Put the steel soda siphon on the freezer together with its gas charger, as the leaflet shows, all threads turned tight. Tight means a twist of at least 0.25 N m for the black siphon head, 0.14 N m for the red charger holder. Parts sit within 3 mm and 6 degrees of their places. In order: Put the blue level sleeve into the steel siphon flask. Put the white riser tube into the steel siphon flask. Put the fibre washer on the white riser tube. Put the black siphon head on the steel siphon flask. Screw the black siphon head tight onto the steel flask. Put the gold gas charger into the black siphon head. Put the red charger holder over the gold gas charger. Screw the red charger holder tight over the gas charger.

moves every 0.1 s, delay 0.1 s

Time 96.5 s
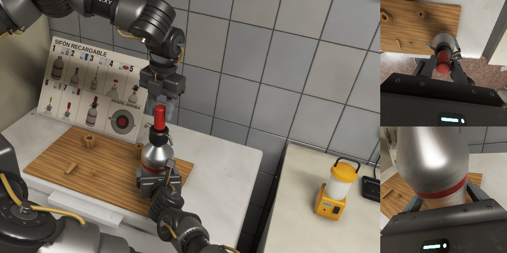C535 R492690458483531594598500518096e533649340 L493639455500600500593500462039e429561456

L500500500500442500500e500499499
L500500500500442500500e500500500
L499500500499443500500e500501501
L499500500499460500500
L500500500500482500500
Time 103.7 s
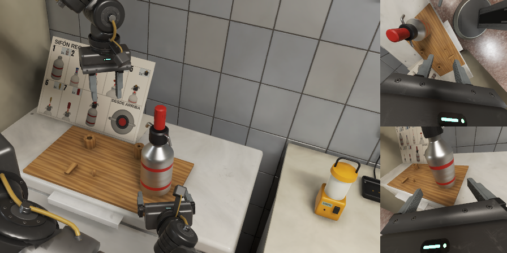C535 R499679423483531594598500518110e538636305 L459622446500600500408500461048e398535462

hold
hold
hold
hold
hold
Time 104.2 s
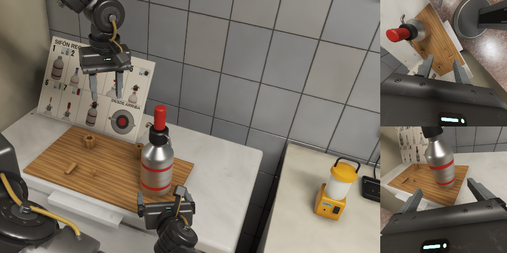C535 R499679423483531594598500518110e538636305 L459622446500600500408500461048e398535462

done
